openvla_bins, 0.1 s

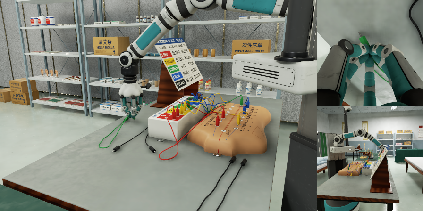R -123 39 1183, 2 96 29, -28 28 -92, 7, tips 0 -15 145, 9 -4 147, 7 8 148, -7 7 148, -9 -4 147. Base. Camera 395, -1 -96 -27

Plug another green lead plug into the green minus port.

128 124 127 128 128 128 0 128 130 127 127 129 127 127 128 127 130 126 126 129 128 127 128 128 128
